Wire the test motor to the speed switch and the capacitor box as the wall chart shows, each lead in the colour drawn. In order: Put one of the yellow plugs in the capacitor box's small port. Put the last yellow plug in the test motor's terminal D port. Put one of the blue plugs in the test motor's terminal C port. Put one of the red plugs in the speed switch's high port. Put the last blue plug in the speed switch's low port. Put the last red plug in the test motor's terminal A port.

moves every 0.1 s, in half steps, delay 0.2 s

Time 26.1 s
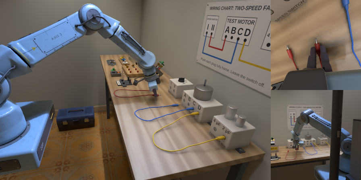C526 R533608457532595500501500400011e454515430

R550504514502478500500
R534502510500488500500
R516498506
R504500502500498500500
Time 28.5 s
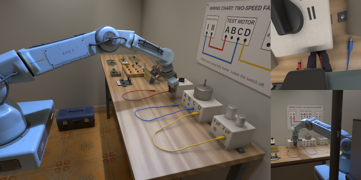C526 R554604462531595508525501403011e469532422

R500500500
R500498500
R498486500
R494472500
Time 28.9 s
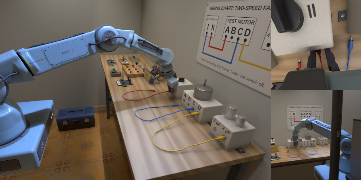C526 R553604462531595509525501403021e469531422

R488458490500502498500
R484454474500502496500
R486474448500504494500
R488500428502504494500
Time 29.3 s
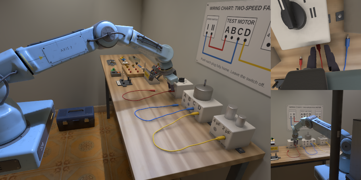C526 R551598460532594508524500403021e466521421

R490514420502504494500
R490512424500504494500
R492512440500504496500
R494508458
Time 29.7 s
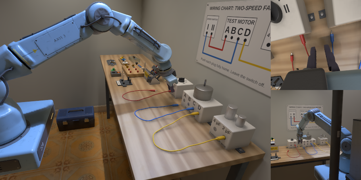C526 R549597445537593508521500402021e464509414

R498504478
R500502494500500500500
hold
R500500500
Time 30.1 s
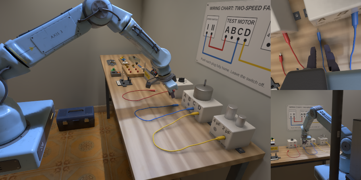C526 R547599437538592508520500402021e464507411

R502502500
R508514500
R518528500
R522542500500502498500
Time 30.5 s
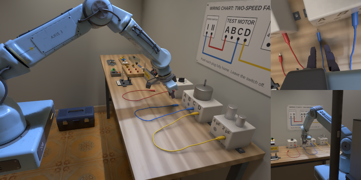C526 R548600437538592508520500402021e465508412

R524548500
R518544502
R512536502
R506522502
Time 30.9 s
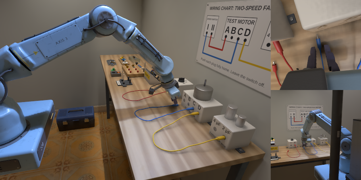C526 R553608437539592508519500402021e468515412

R504512500
hold
hold
R500500502500500500479
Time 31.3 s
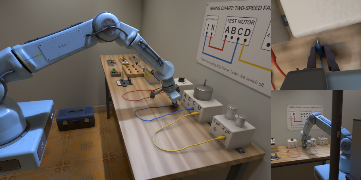C526 R554613438539592508519500402021e471520413

hold
hold
hold
hold
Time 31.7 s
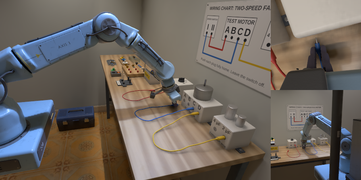C526 R554613438539592508519500402012e471520413

hold
hold
hold
R498484504
R498464510
